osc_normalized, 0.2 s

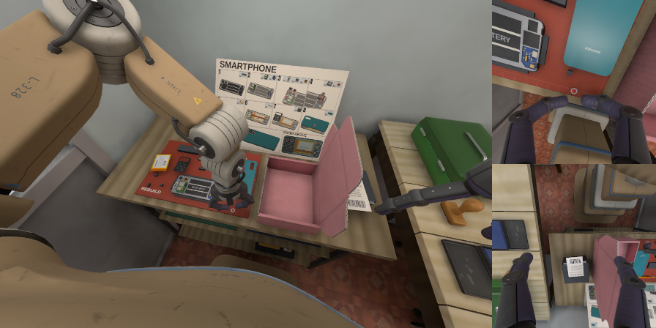R 254 -240 276, 0 0 -100, 0 100 0, 126, tips 0 -74 146, 0 74 147. L 288 110 34, 0 0 -100, 36 -93 0, 17, tips 0 18 130, 0 -16 131. Base. Camera 94 17 543, 57 15 -80, 25 -97 0

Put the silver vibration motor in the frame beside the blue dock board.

[0.000, 0.000, 0.000, 0.000, 0.000, 0.000, -1.00, 0.000, 0.000, 0.000, 0.000, 0.000, 0.000, -0.004, 0.005, -0.032, 0.000, 0.000, 0.000, 0.73, 0.000, 0.000, 0.000, 0.000, 0.000, 0.000, 0.000, 0.000, 0.000]
